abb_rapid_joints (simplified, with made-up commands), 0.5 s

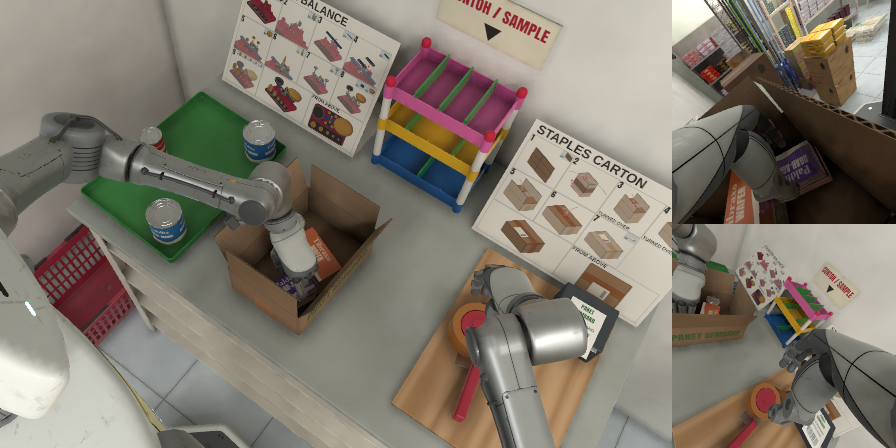R joints 31 63 -34 120 62 -62 14, 602 -278 1122, 0 0 -100, 78 63 0, 59, tips 12 13 134, 25 88 136, 7 89 136, -12 89 131. L joints 41 38 -65 101 80 -58 -45, 498 62 908, -5 2 -100, 22 98 0, 38, tips 12 -13 134, 16 -85 136, 7 -48 68, -11 -47 60. Torso joints 928. Base. Camera 123 -284 2024, 42 28 -86, 64 -76 6
T_ROB_R: MoveAbsJ [30.6,63.0,-33.7,120.4,61.8,-62.4,14.1], v10, fine, tool0;
T_ROB_R: g_MoveTo 59.2;
T_ROB_R: Set_thumb [12.5,13.3,134.1];
T_ROB_R: Set_index [24.6,88.4,135.6];
T_ROB_R: Set_middle [6.8,89.0,135.6];
T_ROB_R: Set_ring [-11.6,89.4,131.4];
T_ROB_L: MoveAbsJ [40.8,38.2,-64.7,101.3,80.3,-57.6,-45.1], v10, fine, tool0;
T_ROB_L: g_MoveTo 37.5;
T_ROB_L: Set_thumb [12.4,-13.1,134.0];
T_ROB_L: Set_index [16.5,-85.2,135.6];
T_ROB_L: Set_middle [6.7,-48.5,67.7];
T_ROB_L: Set_ring [-11.0,-46.9,60.5];
Set_torso [927.6];
Set_base [0.0,0.0,0.0];

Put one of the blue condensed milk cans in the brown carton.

T_ROB_R: MoveAbsJ [30.7,63.1,-33.7,120.4,61.9,-62.4,14.1], v10, fine, tool0;
T_ROB_R: g_MoveTo 59.3;
T_ROB_R: Set_thumb [12.6,13.2,134.1];
T_ROB_R: Set_index [24.6,88.6,135.6];
T_ROB_R: Set_ring [-11.5,89.2,131.4];
T_ROB_L: MoveAbsJ [48.0,46.9,-58.4,115.6,85.9,-63.6,-31.5], v300, fine, tool0;
T_ROB_L: g_MoveTo 39.4;
T_ROB_L: Set_thumb [12.4,-12.1,134.0];
T_ROB_L: Set_index [16.5,-89.2,135.6];
T_ROB_L: Set_middle [6.7,-47.4,77.9];
T_ROB_L: Set_ring [-10.9,-44.3,69.1];
Set_base [0.0,-0.1,0.0];
